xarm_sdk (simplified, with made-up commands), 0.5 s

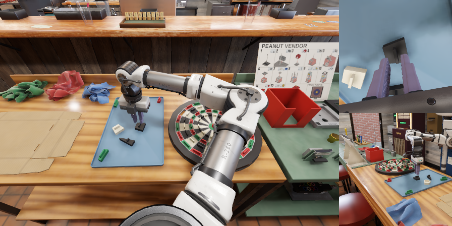R 708 60 58, 0 0 -100, -33 -94 0, 18. Base. Camera 251 -12 526, 71 -10 -69, -14 -99 0
arm.set_servo_cartesian([708.2, 60.3, 57.6, 179.8, 0.0, -19.2])
arm.set_gripper_position(137)
base.move(0.0, 0.0, 0.0)

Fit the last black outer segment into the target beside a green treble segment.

arm.set_servo_cartesian([708.6, 58.7, 39.5, 179.9, -0.1, -19.0])
